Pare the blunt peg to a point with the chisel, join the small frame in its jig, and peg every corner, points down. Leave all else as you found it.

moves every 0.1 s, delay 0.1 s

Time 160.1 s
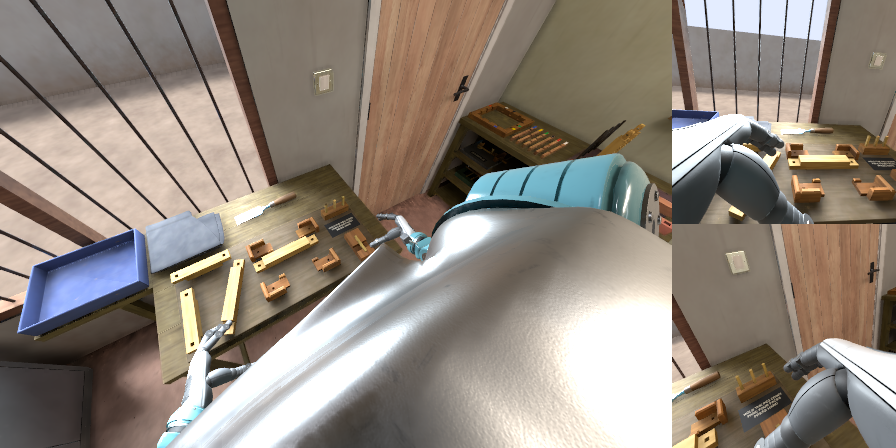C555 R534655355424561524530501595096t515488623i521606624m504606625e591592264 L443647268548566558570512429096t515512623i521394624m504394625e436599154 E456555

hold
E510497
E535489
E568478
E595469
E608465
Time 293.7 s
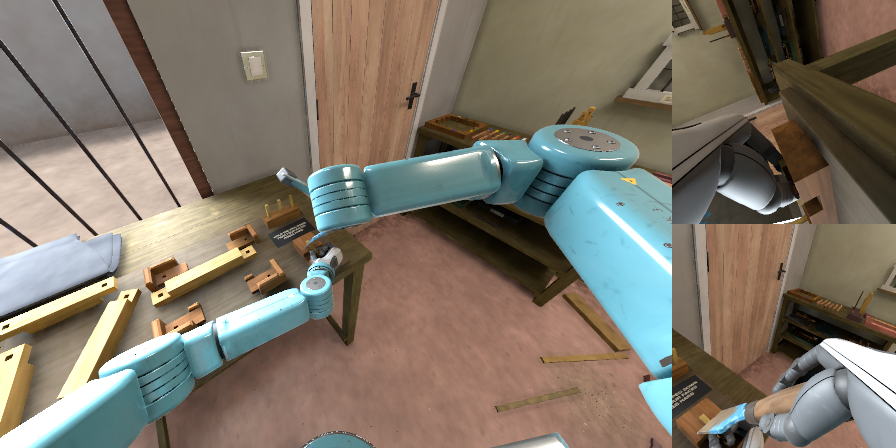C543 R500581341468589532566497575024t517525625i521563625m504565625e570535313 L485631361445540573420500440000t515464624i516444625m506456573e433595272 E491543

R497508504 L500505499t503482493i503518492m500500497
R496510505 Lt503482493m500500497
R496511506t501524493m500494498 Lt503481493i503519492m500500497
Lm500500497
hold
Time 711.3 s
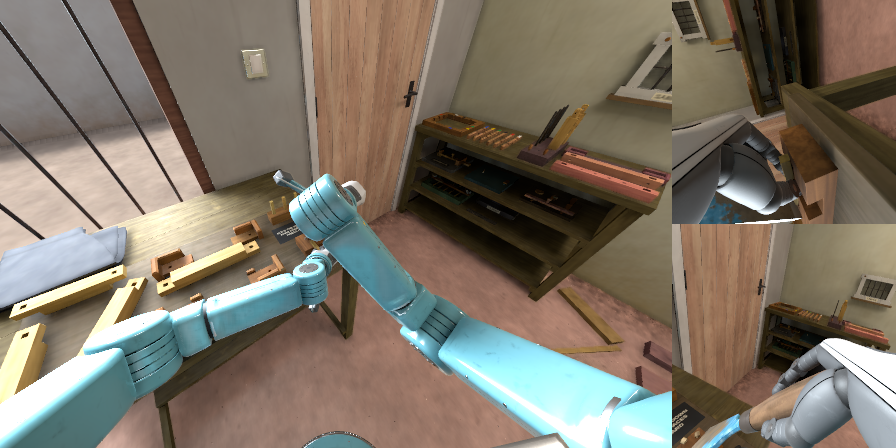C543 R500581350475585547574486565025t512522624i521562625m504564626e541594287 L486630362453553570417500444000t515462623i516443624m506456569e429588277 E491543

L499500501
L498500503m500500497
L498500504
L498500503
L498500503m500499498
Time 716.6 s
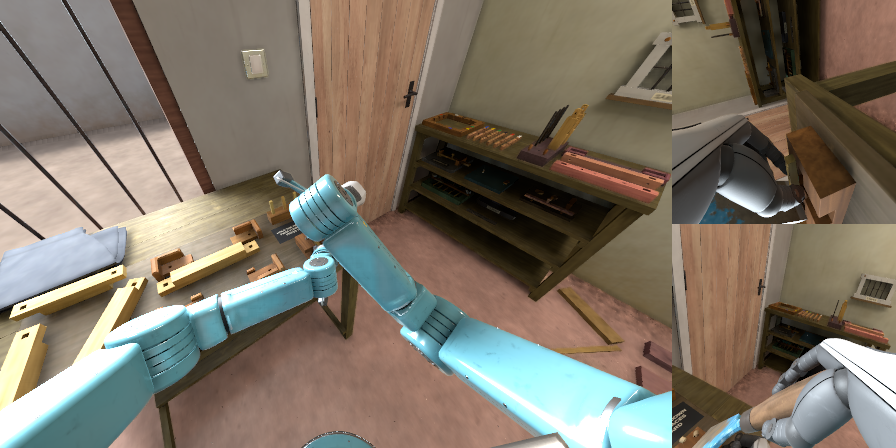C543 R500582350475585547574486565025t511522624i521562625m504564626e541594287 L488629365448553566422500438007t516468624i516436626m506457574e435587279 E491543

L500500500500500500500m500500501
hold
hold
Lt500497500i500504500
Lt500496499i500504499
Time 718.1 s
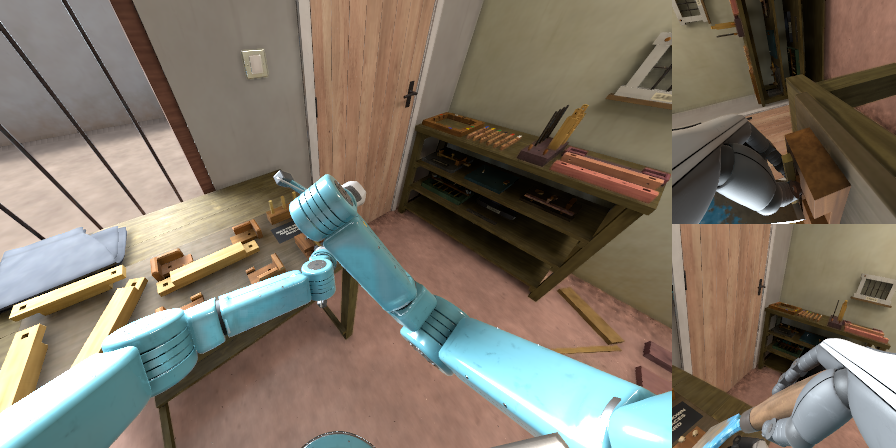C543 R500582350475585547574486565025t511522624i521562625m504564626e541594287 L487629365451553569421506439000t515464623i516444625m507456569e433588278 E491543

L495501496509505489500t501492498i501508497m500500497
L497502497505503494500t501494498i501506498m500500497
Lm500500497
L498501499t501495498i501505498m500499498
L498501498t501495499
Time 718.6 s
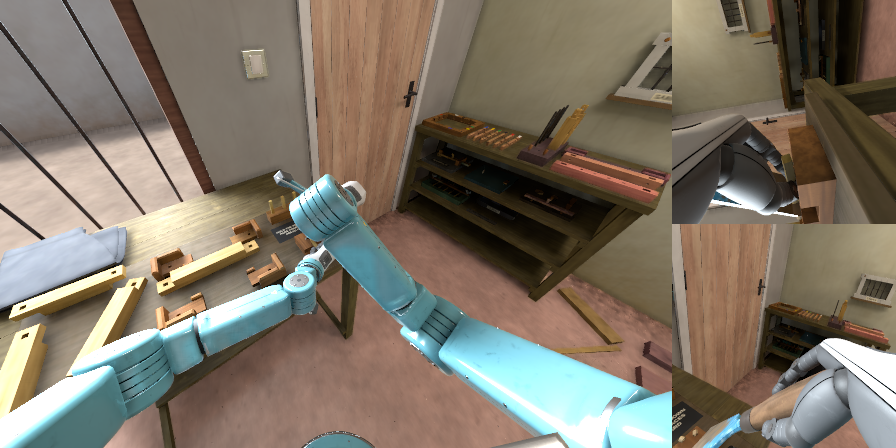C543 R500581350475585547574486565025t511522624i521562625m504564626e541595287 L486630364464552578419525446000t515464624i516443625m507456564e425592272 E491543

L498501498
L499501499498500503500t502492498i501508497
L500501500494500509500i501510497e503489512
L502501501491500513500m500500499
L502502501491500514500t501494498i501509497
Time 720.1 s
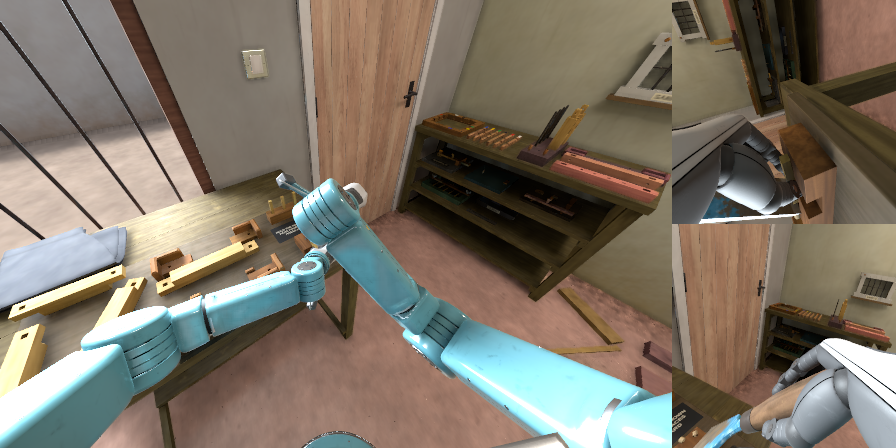C543 R501582349473583549575486565025t511522624i521562625m504564626e543596286 L485630363453553571417500445000t516464624i517443625m507455563e428586278 E491543

R503505493505501504500
R504505493505501504500 Lt502495498i501506498
R504505494505501504500 Lt501496499i500505498m500500501
R503505494505501504500 Lt501497500i500503499m500500502
R503505493504502503500 L500501500500499500500t501496499i500504499m500500503
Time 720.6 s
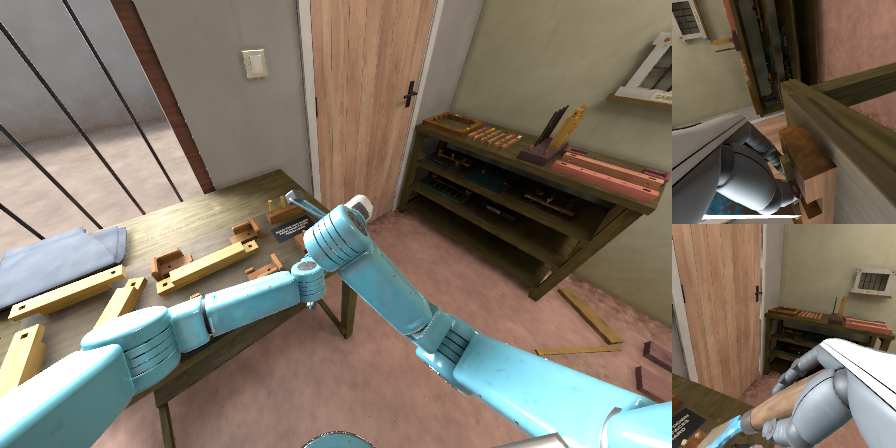C543 R503585346468577555576486563025t511522624i521562625m504564626e548601281 L485630363453553571417500445000t516464624i516443625m507455563e428586278 E491543

R503505493504501503500 L500500501500498500500
R502503496 L499500502t502497499i501503499
R501501499502500502500 L498500504t501498499i500502499m500501501
L497500505m500501502
L497500505t501497499i500503499m500501502
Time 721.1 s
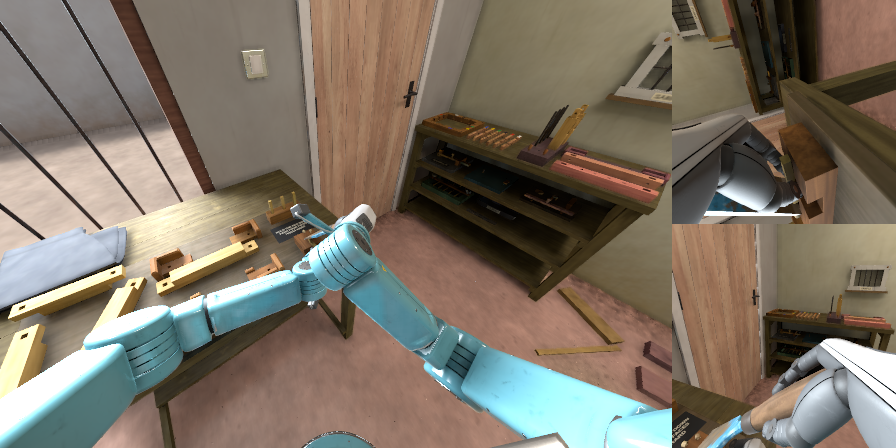C543 R504587344466573559578486561025t511522624i521562625m504564626e551604278 L485630364452553570418500443000t516464624i516443625m507455566e429586279 E491543

R500499499 L498501503t502494498i501506498
Rt505524494i500487495m501490496 Lt502491497i502510497m500499498
Lt502490497m500500497
Li502510496m500500497
Lm500499498
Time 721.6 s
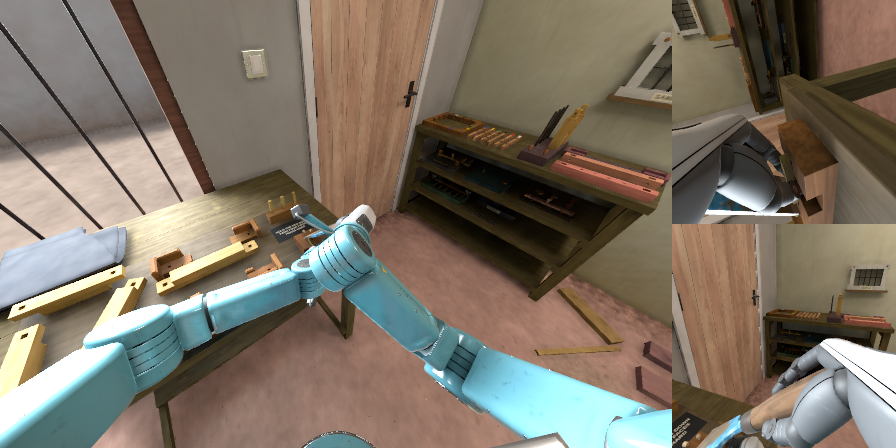C543 R504588344466573560578486561025t511522624i521562625m504564626e551604277 L484630365452553570418500443000t516464623i516444625m507456565e429586279 E491543

Li501509497
Lm500499499
R500499500 L499501500t501488496i501511496
R500499501 L499501501t502489497
R499500502 L498500502t502490497i502510496
R499500502 Lt501491497i501509497
L498500502t501492498i501508498
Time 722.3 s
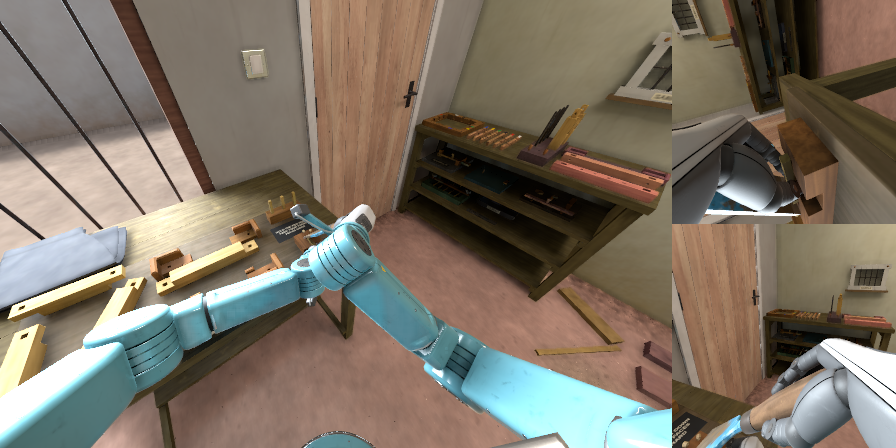C543 R503588345466573560578486561025t512522624i521561625m504564626e551604277 L484630365452553570418500443000t516464624i516444625m507455563e429586279 E491543

R500499500 L499500501t501493498i501506498
L499501501t501494498
Lt501495498i501505498
Lt501496499i501504499
Lt501494498i501506498
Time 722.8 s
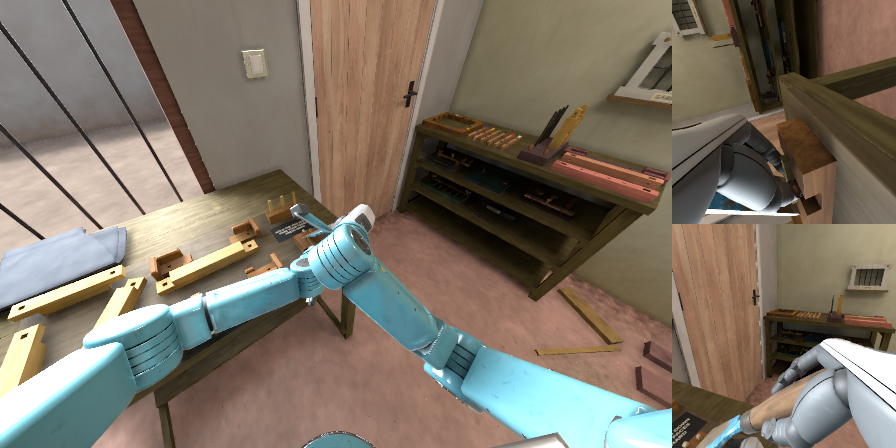C543 R503588345466573560578486561025t512522624i521561625m504564626e551604277 L484630366452553570418500443000t516464624i516443625m507455563e429586279 E491543

Lt501492498i501508498
R500500499 Lt501490497i501509497
R500502495502500501500 Lt501486495i502514494
R501505491503501503500 Lt502485495i503515494
R502507489504501503500 L500501500
R503506490504500503500
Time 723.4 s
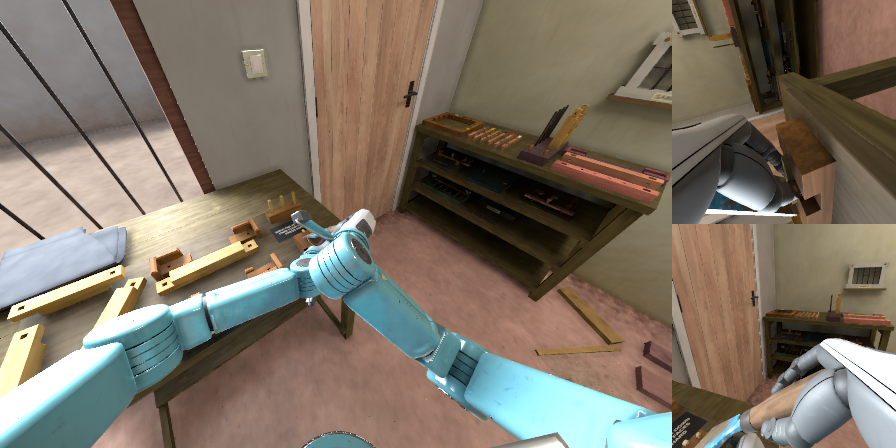C543 R503590343465571562579486560025t512522624i521562625m504564626e552605275 L484631366452553570418500443000t516463624i516444625m507455563e429586279 E491543

R504503492503500502500
R503499495
R503497496e503499503
R503497497499500500500e502498504
R503497497
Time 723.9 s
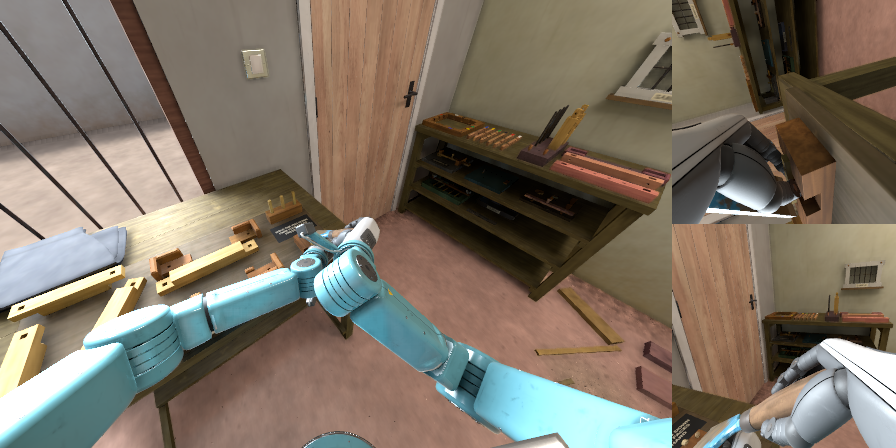C543 R505590340464568564579485559025t512522624i522562625m504564626e555607272 L484630366452553570418500443000t516463624i517444625m507455563e429586279 E491543

R502497496499499500500
R502496497499499499500
R501495499498499498500
R501494500497499498500
R501494500497499498500
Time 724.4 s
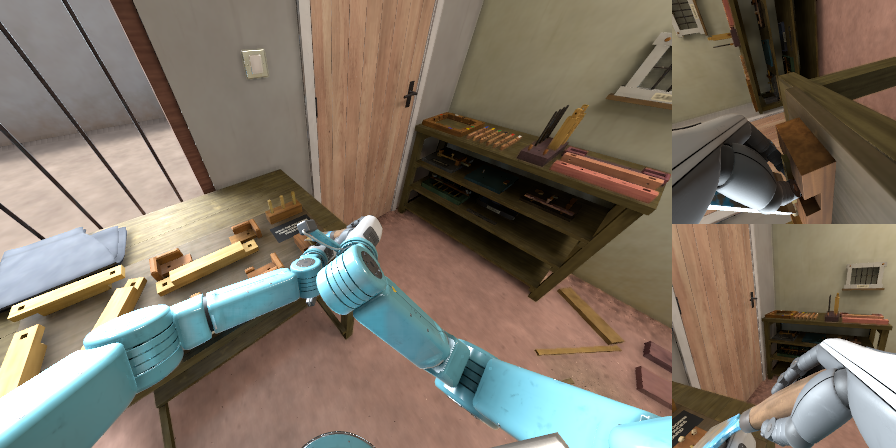C543 R506589339465571562578486561025t513522624i522562625m504564626e555607273 L484630366452553570418500443000t516463624i517444625m507455563e429586279 E491543

R501494500498499498500
R501495499498499498500
R501496499
hold
hold
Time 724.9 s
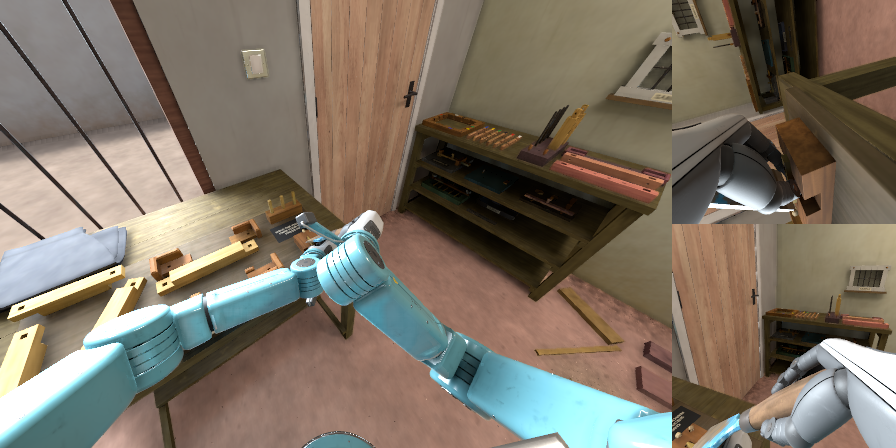C543 R506587338466574559577486562025t513522624i522562625m504564626e553605276 L484630366452553570418500443000t516463624i517444625m507455563e429586279 E491543

hold
R500496503498499498500 L500499499t501492497i501508497
R499493505497499497500 L501498498t500499500i500501500
R498492506496499497500 Lt500501500i500499500
R497492505496499497500 L501498499501500500500t500502500i500499500
R497492505497499497500e489493507 L502497498502500501500t500502500i500499500
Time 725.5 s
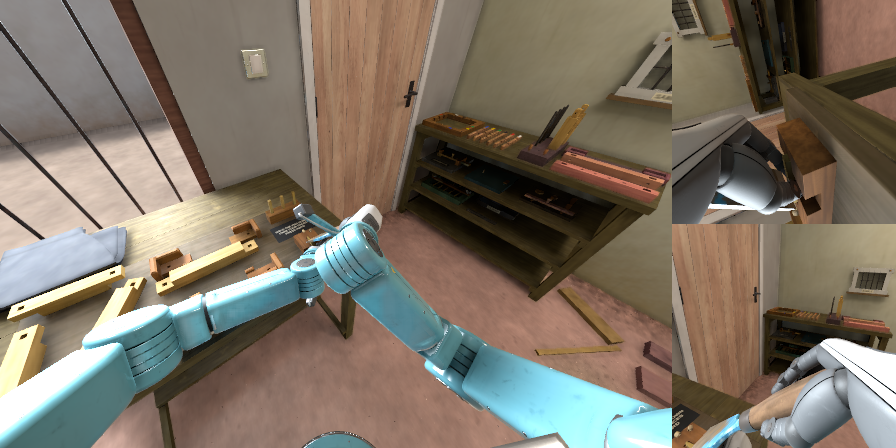C543 R506585340468577555576486564025t513522625i522562625m504564626e551603279 L484630365452553570418500443001t516464624i517442626m507455563e429586279 E491543

R497493505497499497500e487496503 L502496496503499502500t500503500i500498500
Re491498500 L501494490504498501500t499507500i499493500m500500502
R500499500 L499491484505498500500i499493500m500501506
R501500498 L495489479506497497500t499505500i499494500
R502501498501500500500 L491488477505496493500i499497500m499500505
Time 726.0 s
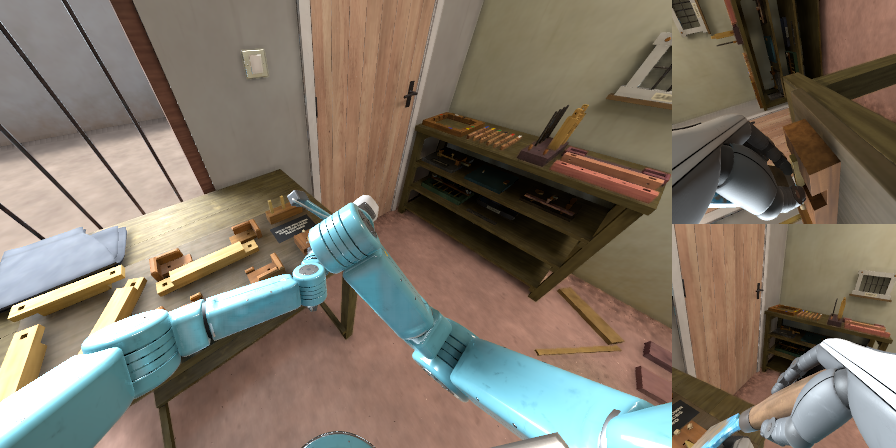C543 R505583342470580551574486565025t513522625i522562625m504564626e546601280 L484627362450548572419502442010t516471624i516436625m507455565e427588277 E491543

L488488477502495488500m499499504e477507487
R501501498 L486488479500496484500m500500502e474504486
R500501498501501501500 L485489482500497482500m500500502e473504484
Rt502524493 L484489486500497481500m500500502
R501500499 L486491489499497481500
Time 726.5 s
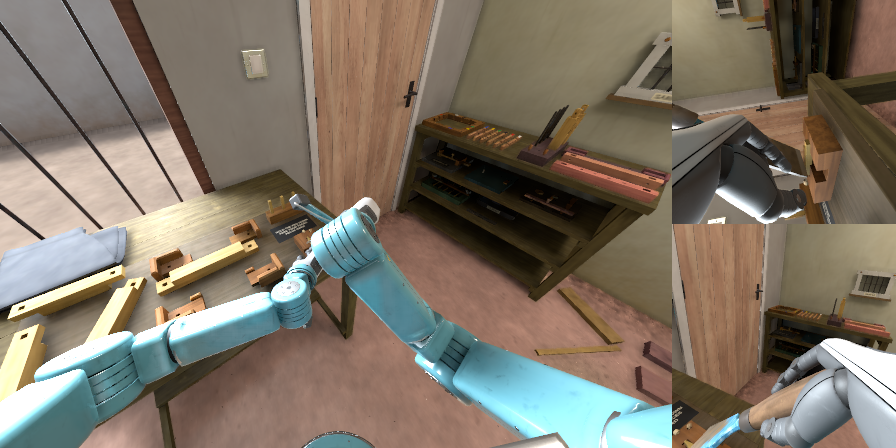C543 R505584341470579553575486565025t513522625i522562625m504564626e547602279 L478621350457557570426522437014t515473624i515433626m506456571e415591270 E491543

R501500499 L489493493499497481500m500500502
R501501498501500500500 L492495496499497481500
R501502498501500501500 L493496498500497481500m500501501
R502504496502501502500 L494497499500497481500
R504506494503501502500 L495498500499497481500e493504489
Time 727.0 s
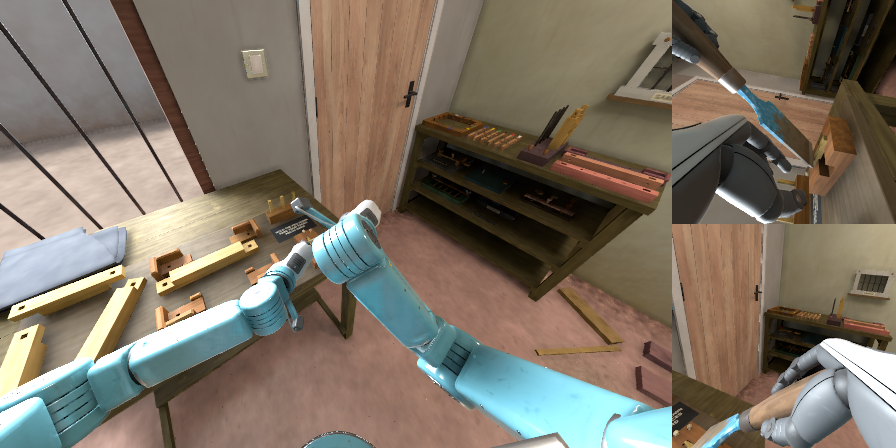C543 R506584341469578554575486564025t513522624i522562625m504564626e548603278 L473618347475570567441545432014t515473624i515433626m506456574e407594262 E491543

R504507492504501503500 L495498500499497482500e493503490
R504508492504501503500 L495498500499498482500
R504508492504501503500 L495498500500498481500
R504508492504501503500 L494499500500497481500
R504509492503501503500 L494499500499497481500
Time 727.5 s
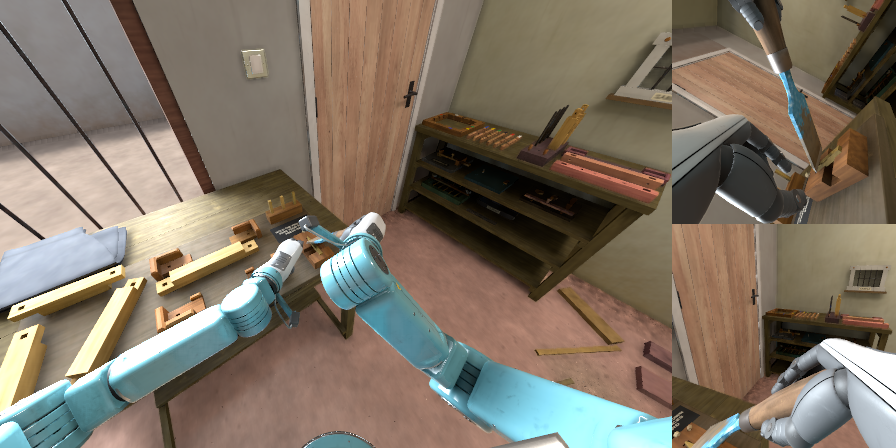C543 R507588337466573559577485562025t512522624i522562625m504564626e553607272 L471617347498575566463560429013t515473624i515433626m506457574e404596255 E491543

R503509493503501503500 L495499500499497481500
R503509493503502503500 L496500501499497481500
R503509493504501503500 L497501502499497481500
R503509493504501502500 L498502504499497481500e505508490
R503509493503501502500 L499502505498497481500e507508492
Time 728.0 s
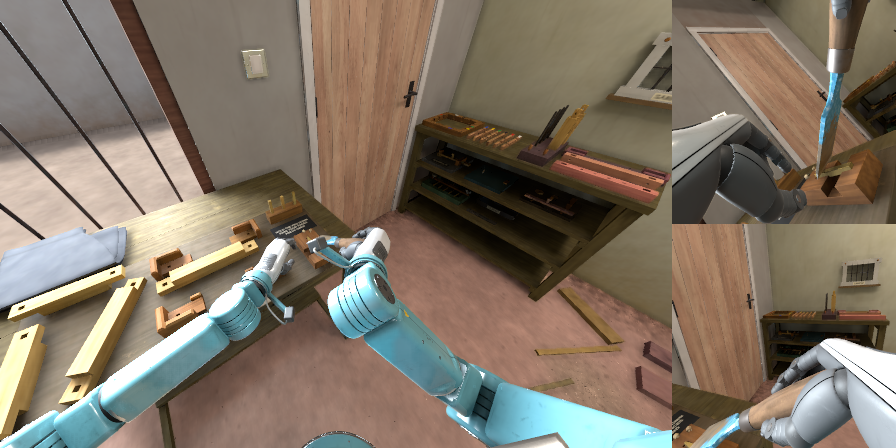C543 R509592334463566565579486559025t512522624i522562625m504564626e559611264 L470617347520574564489567427013t515473624i515433626m506457574e404601247 E491543

R503509493503501503500 L499504506497497481500e511509492
R503510493503501503500 L500505506497497481500e514510491
R502510493503501502500 L501505506498497482500e515510492
R502510493504501502500 L501505506498497482500e516510493
R502510494504501503500 L501506506497497481500e518510493
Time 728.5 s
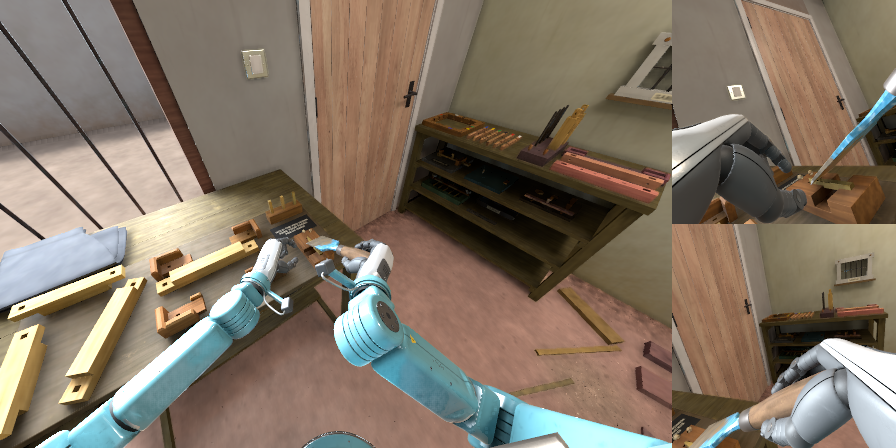C543 R510597330461560570581486557025t513522624i522562625m504564626e564613258 L471619350541566563516563424013t515473624i515433626m506457574e410605243 E491543

R503509495503501503500 L502506506497497481500
R502506497 L501506507497497481500
L501505507497497482500
L501506506497497482500
L502506506498497482500
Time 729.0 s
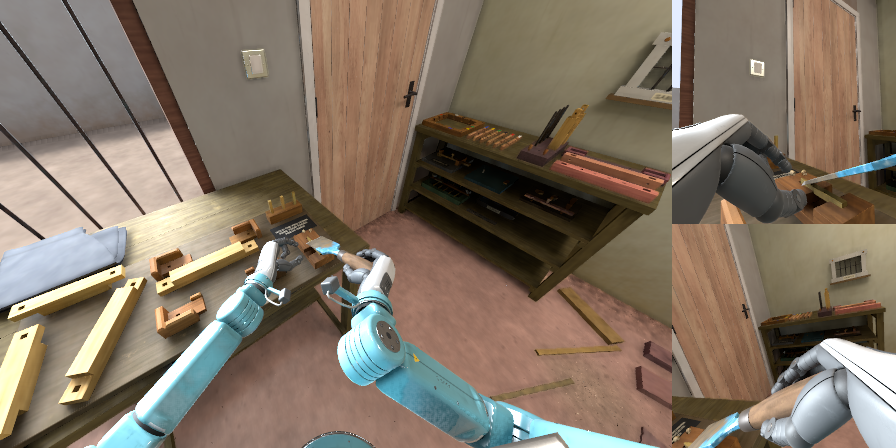C543 R511601328460554573582487555025t512522624i522562625m504564626e568614253 L472621353558552562539549422013t515473624i515433626m506457574e420610240 E491543

L502506505498498483500
L501504505498498486500
L501503504498498490500
L502503503499499493500
L506502503499499496500
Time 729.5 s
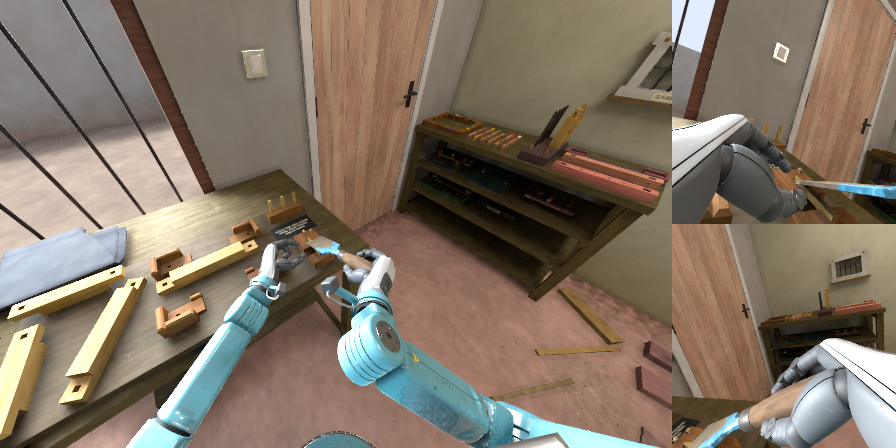C543 R511601328460555573582487555025t512522624i522562625m504564626e568613253 L473623356568538563553533422013t515473624i515433626m506457574e429612239 E491543

L510502505498500498500
L513502506498500499500
L513503507498500499500
L513502508
Rt501524493 L512501509
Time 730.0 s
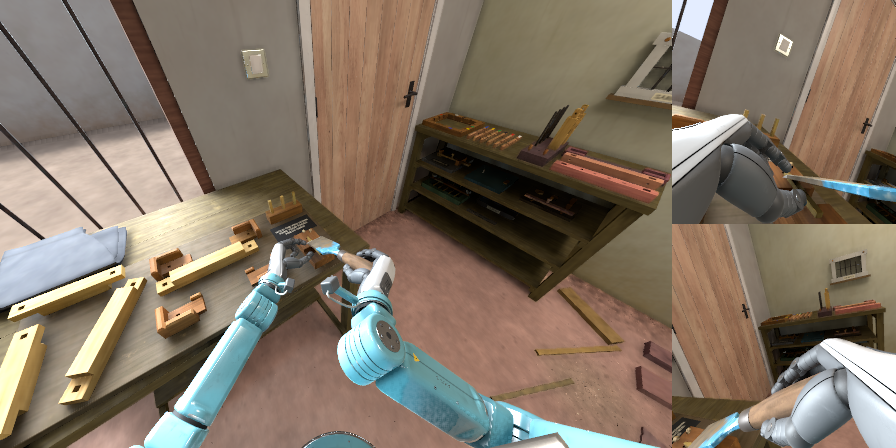C543 R511601328460555573582487555025t512522624i522562625m504564626e568614253 L478625358570536562555528422013t515473624i515433626m506457574e435612242 E491543

L512501510
L511501509
L507501506
hold
L500500500
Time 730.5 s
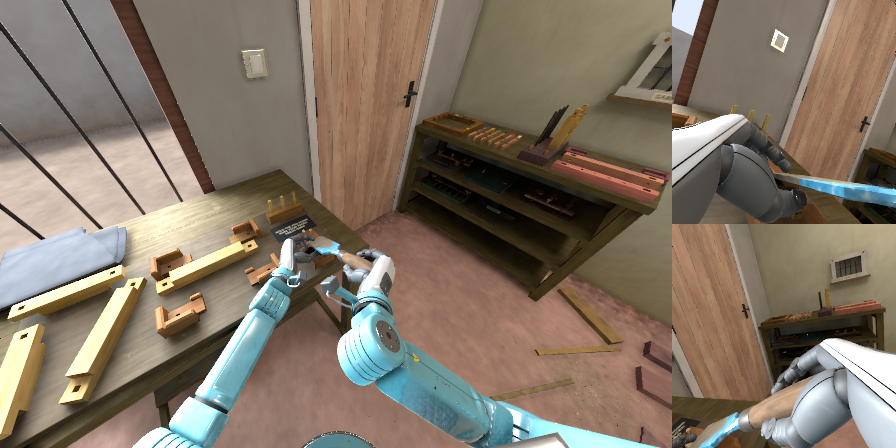C543 R511601328460555573582487555025t512522624i522562625m504564626e568613253 L484625363570536562555528421013t515473624i515433626m506457574e441611246 E491543

hold
hold
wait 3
R502504499501500500500 L499502499498500499500
R504508499503499502500 L498505499497500497500
R505510498504500502500 L498506499496500497500
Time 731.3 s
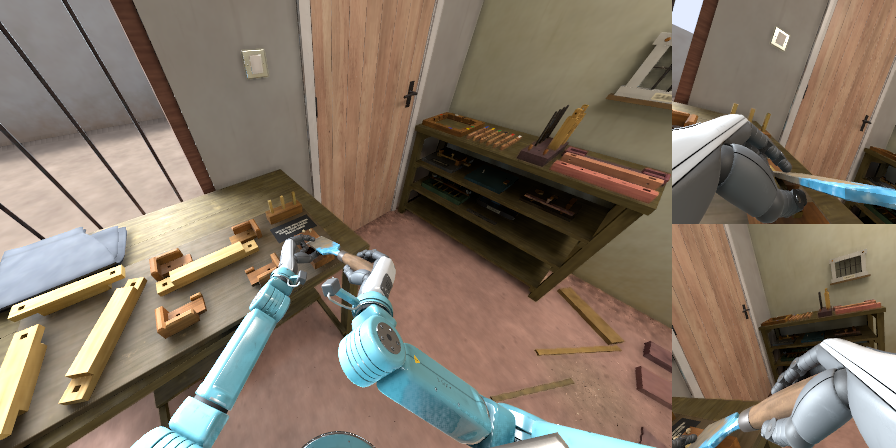C543 R512602328459553574582487555025t512522624i522561625m504564626e569614253 L484626363570536561556526421013t515473624i515433626m506457574e441611246 E491543

R503510498503500502500e512499495 L498507500496500498500
R500507501502500501500 L497509500496500498500
R498504504501500501500 L497512500t500501501
R496503506 L497515500496500499500i498501500
R495504507500500500500 L496518500
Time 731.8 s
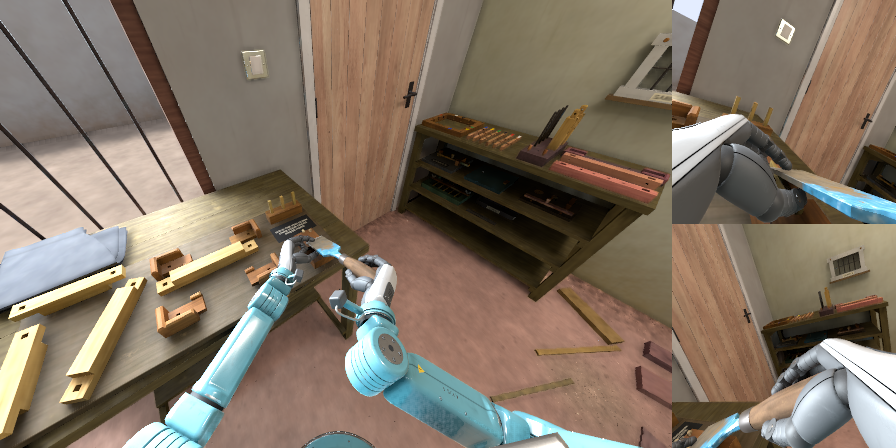C543 R512605328457548576583487555025t512522624i522561624m504564626e574613251 L483627363572535560556521420013t516472624i517431626m506457574e439611248 E491543

R495504507 L496518501496500500500t498502500i498503499
R495504507500500500500 L496517502i498505499
R495504508501500500500 L495516503495499500500t496502500i498508498
R495505509501500500500 L495516503t495501500i497508498
R494505510 L495516504i497508498
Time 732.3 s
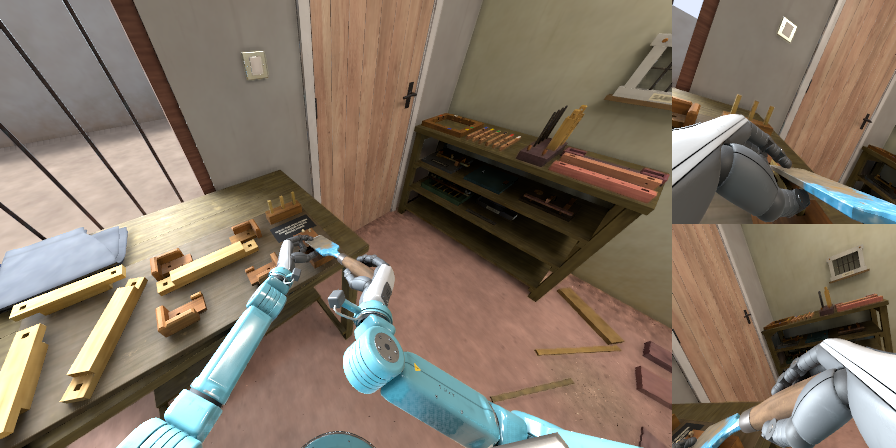C543 R512606330456546577583487555025t511522624i521561624m504563625e573613252 L482627365573534559556519420017t518475625i517429626m506457574e438610249 E491543

R493505510500500500500t506525493i499489496m500492497 L494517504t495499499i497508498
R492506511501500501500 L494517504t494499499i497508498
R492507512 L493517504495499501500t494498499i497508498
R492506512 L494517504i497509498
R492505511501500500500 L494517503t494498500i497509498
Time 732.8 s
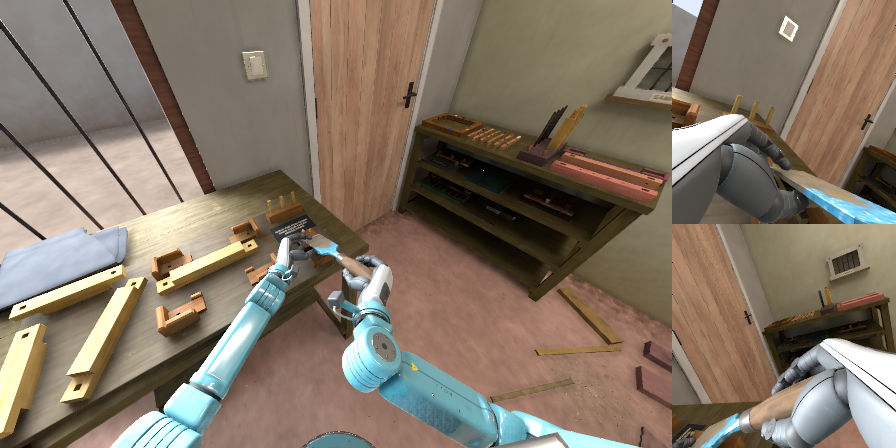C543 R511607331456544578583487554025t512522624i521561624m503563625e573613251 L481627366573534559556519419016t516475624i516431625m506457574e437609251 E491543

R492506512 L494518503495499501500
R491507513501500501500 L494518503i498508499
L495518502
R493504511 Li498509498
hold
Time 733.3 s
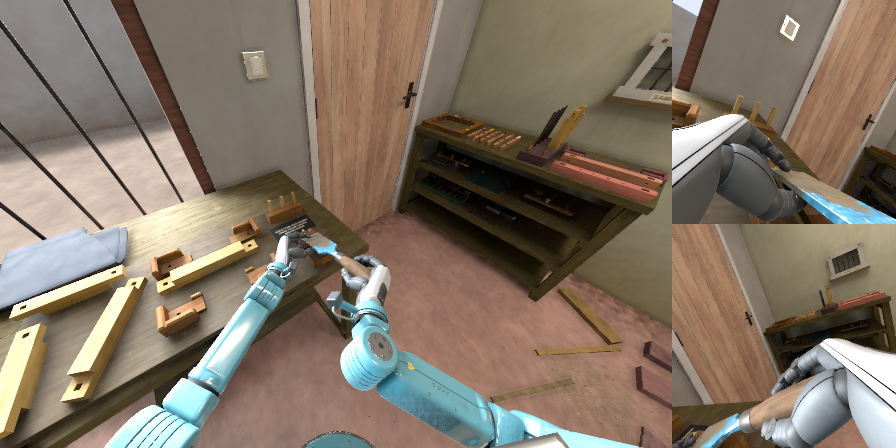C543 R510608332455543579583487554025t512522624i521561624m503563625e573613252 L480627368573534559556519420014t515473625i515432626m506457574e436609253 E491543

hold
hold
Lt496500499i499510497
hold
hold
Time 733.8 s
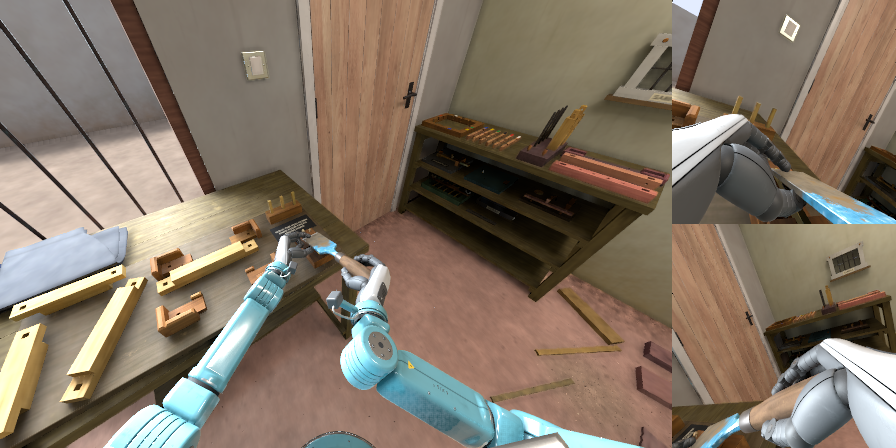C543 R510608332455543578583487554025t512522624i521561624m503563625e573613252 L480627368573534559556519420014t515473624i515431626m506457574e436609253 E491543

Li499511497
hold
R494503510 L497519499t496501500
R495503511 L497519500496499501500i499512497
R494503511 L497519500496499502500
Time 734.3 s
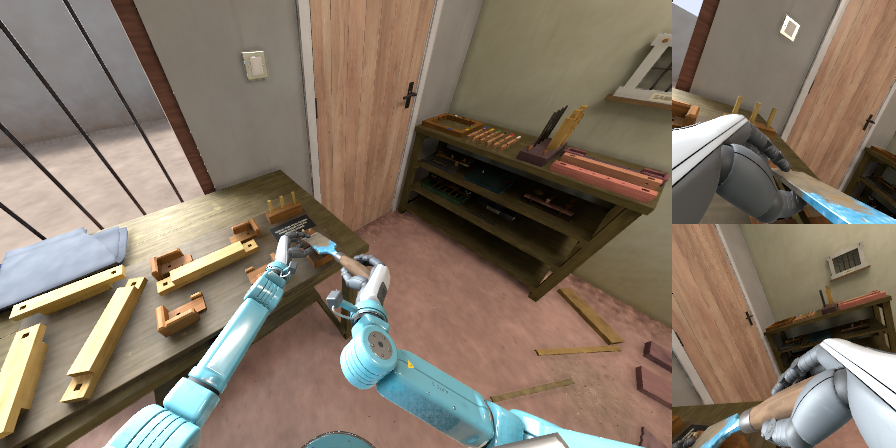C543 R510608332455543578583487554025t512522624i521561624m503563625e573613252 L480627368573534559557519420015t515474624i515431625m506457574e436609253 E491543

R494503511 L497519500496499502500t496500500
R493503511 L496519501496499502500i500512497
R493502511500500499500 L497518501497499502500
R495501508499500499500 L498513500497499503500i500512497
R498499504498500499500 L499508500498499503500
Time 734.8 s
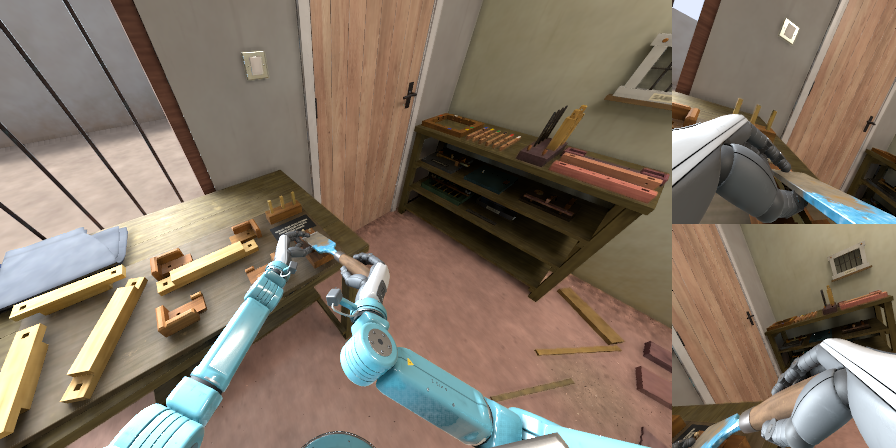C543 R510608333455543578582487555025t512522624i521561624m503563625e573613252 L479627369572534560557521420014t516474624i515432625m506457574e437608253 E491543

R499498502498500498500 L500503500499500502500
R501496499498501498500 L501499499500500502500
R502493497497501498500e499499504 L504499496500500502500t496500500
R503491496497501497500 L506499493500500502500i499505499
R503491496497500497500 L507500491501500502500t499500500i499501500
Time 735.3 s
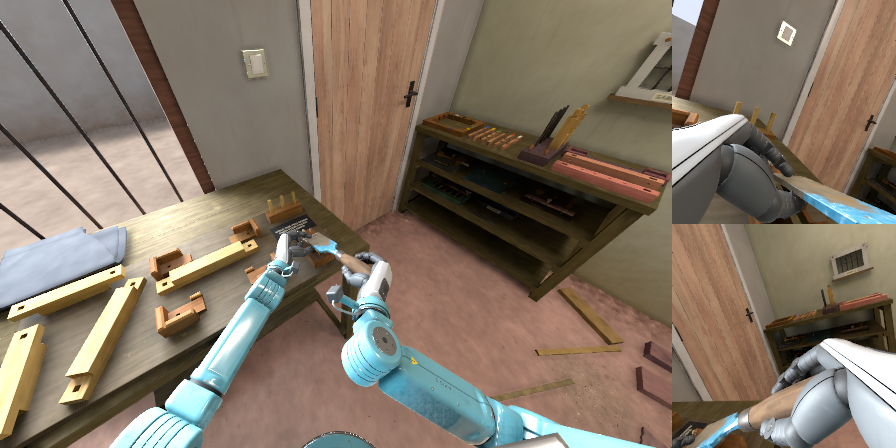C543 R511605331456547576582487556025t513522624i521561624m503563625e573613252 L480626367571536561556523421009t512473624i516441624m506457574e438609251 E491543

R502492496496500498500 L506500491t500501500i498499500
R502492497496500497500 L506500492501500501500t501501500i498498500
R502492497497500497500 L506500493501500501500t502501500i498498500
Rt502525494 L504500496501500500500t503500500i498497500
Li498497500
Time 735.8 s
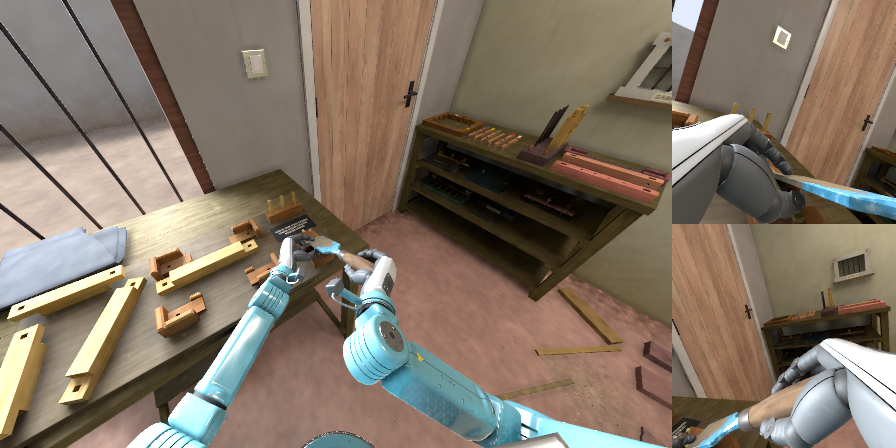C543 R512602329458553573581486557025t514522624i521562624m503563625e571613253 L483625363570536562556526421012t513474624i515437624m506456574e440611247 E491543

R500500500
Li499497501
Li500498501
R499497499499501500500 L500499499501500501500
R497494498499501499500 L501498497503501502500
R496493497499501499500 L501498497
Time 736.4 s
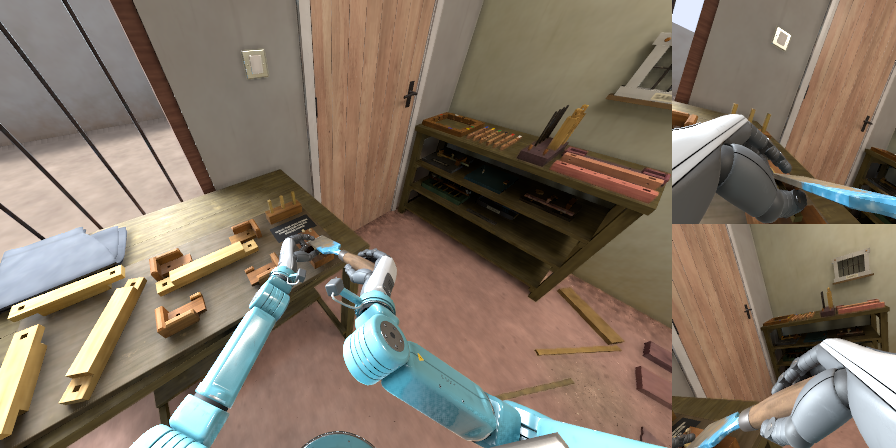C543 R512601329458554573582487556025t513522625i521562625m503564626e570613253 L483625363570536562556527421014t515474624i515433626m506456574e441611246 E491543

R496495495 L501499498501500501500
R496498494
R496499494
R496500496
R497502499 L500501500499500499500
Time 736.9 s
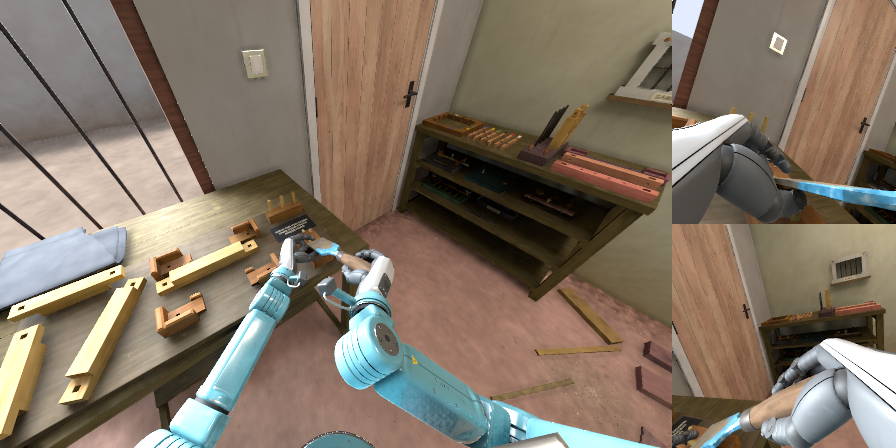C543 R510599327460555573582486555025t512522625i521562625m503564626e567614253 L484625363569536562555529422014t515474624i515433626m506456574e442611245 E491543

R499504500501499501500 L500502501498500498500
R502506501502499502500 L499502501498500498500
R502505501 L499502500
hold
R500501500
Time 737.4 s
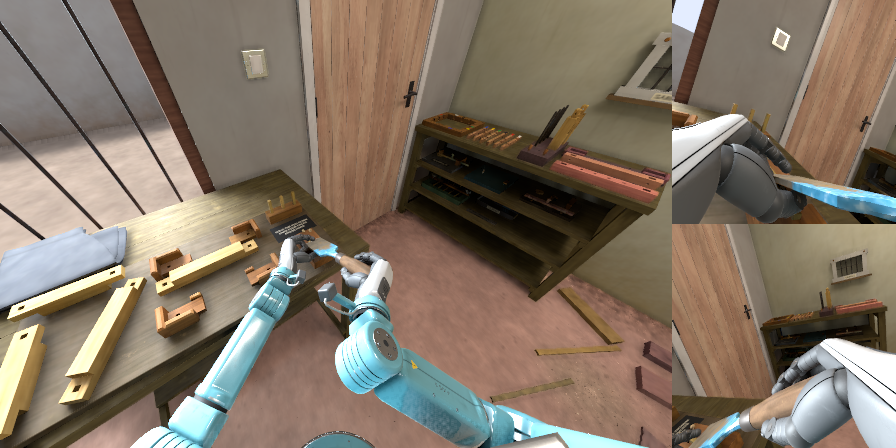C543 R510601327458553574582487556025t512522625i521562625m503564626e568614252 L483625363570536562556526421014t515474624i515433626m506456574e441611246 E491543

hold
hold
hold
hold
R503507499503500502500 L499505501497500498500e492499504
R505514498505500504500 L499509501495500497500
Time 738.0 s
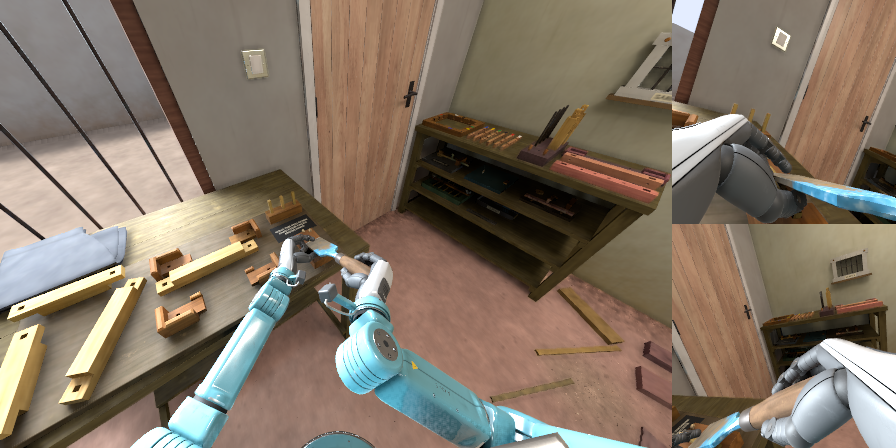C543 R510602327458552574582487556025t512522625i521562625m503564626e569614252 L484625363570536561556526421014t515474624i515433626m506456574e441611246 E491543

R503513500504500503500 L498511501496500498500
R499507504502500502500e504499501 L498513500
R497504506501501501500e499499505 L498516500498500500500
R496503507 L497518500497500500500i498501499
R495503507501500500500 L497518501t498502500i498502499
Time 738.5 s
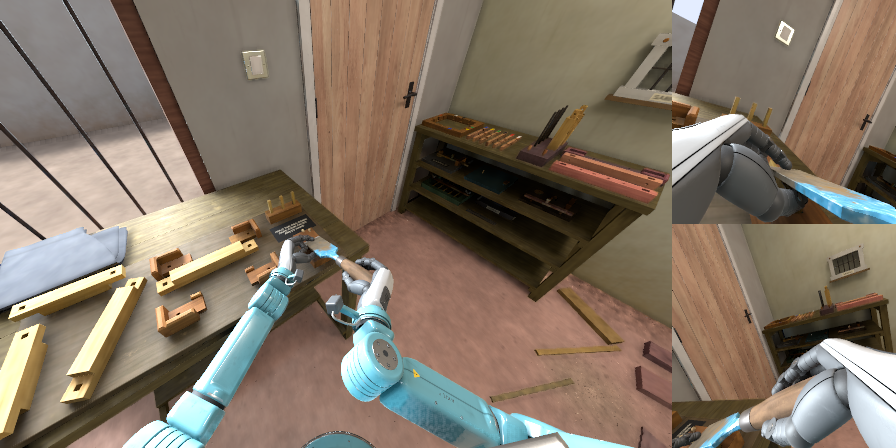C543 R511606327456546577583487555025t512522625i521562624m503564626e573613250 L483627364572534560556522420014t517472624i517430626m506457574e439611248 E491543

R495504509501500501500 L496517503t497502501i498504499
R495505509 L496516504t496502501
R496503507 L496516503t494502501i498509499
R496503506501500500500 L496516502495499501500t493502500i498510498
R495503508 L495516503t492502500i498510498
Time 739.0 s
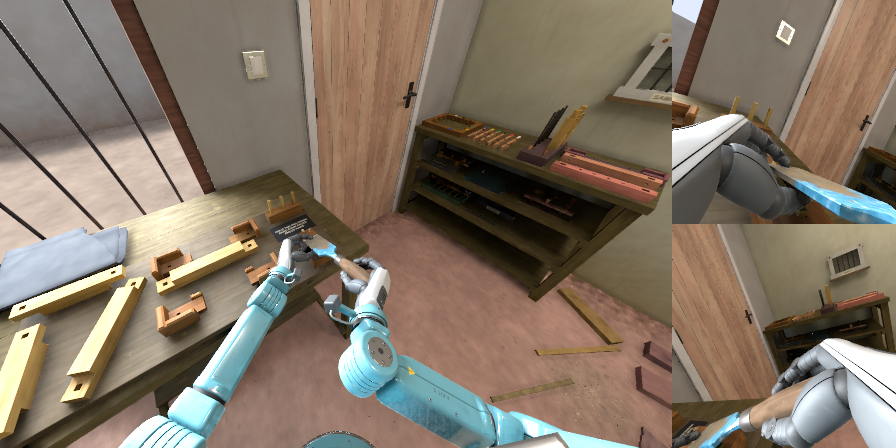C543 R510607329455544578583488555025t512522625i521561624m503564626e573613251 L482628366572534560556522420016t519473625i517428626m506457574e439610250 E491543

R494504509501500501500 L495516503i498510498
R494504510 L495516503t491501499i498510498
R494505510t505525493 L495516503t491501499i498511498
R494504509501500500500 L495517502t490500499
R493505511501500501500 L495517503496500500500t490498498i498511497
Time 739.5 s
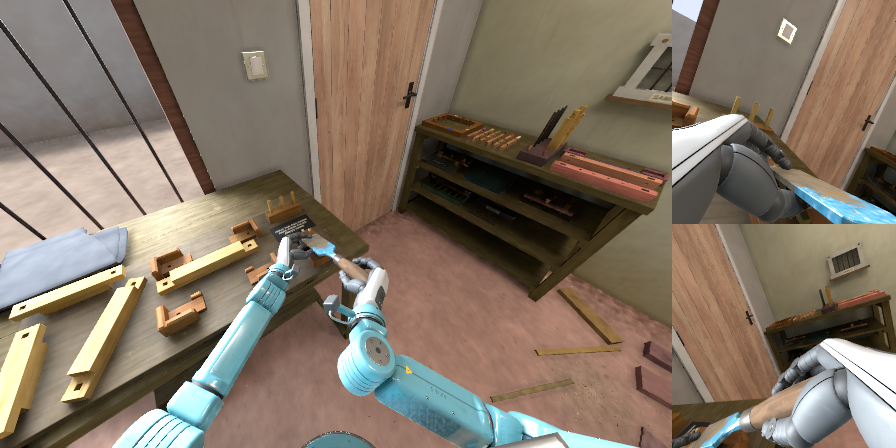C543 R509608330455542578583488554025t511522624i521561624m503564625e572613251 L481627367572534560556521420018t518476625i516430626m506457574e438609252 E491543

R493505511501500501500 L494516504t493497499i498508498
R495503509 L495512503496499502500t497493498i500508498m500500499
R498500504500500499500 L498507500497499503500t499489498i501511497m500500497
R500499501499500499500 L499502500499499503500t499485497i501516496
R502498498499501499500 L500498500500500502500t500486496i501517495m500500497
